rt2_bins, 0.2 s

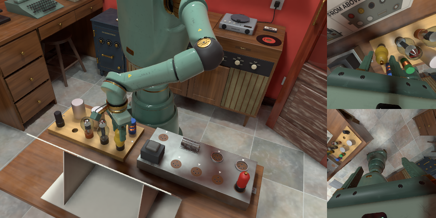R 398 -185 464, 0 0 -100, 0 -100 0, 110. L 437 344 84, 1 0 -100, -14 -99 0, 47. Base. Camera 761 914 768, -51 -55 -66, -76 65 6

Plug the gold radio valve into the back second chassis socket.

0 128 128 128 128 128 128 0 128 128 127 128 128 128 147 128 128 128
